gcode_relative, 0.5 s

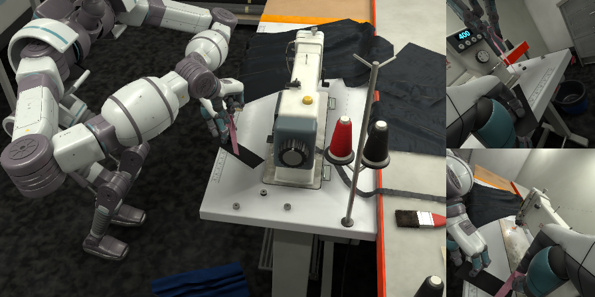R 660 -168 958, 5 8 -100, 51 86 10, 0, tips 21 43 154, 25 64 155, 9 56 79. L 587 -57 775, 19 -12 -97, -81 55 -22, 39, tips 22 -29 153, 30 -89 155, 6 -87 155. Base. Camera 1013 -1305 1881, -24 71 -66, 96 28 -5

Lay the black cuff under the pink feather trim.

T2 G91 G1 X-5.6 Y-4.6 Z-14.5 A-11.2 B-16.1 C2.8 S38.1
T2 M100 (index) -0.5 1.1 0.0
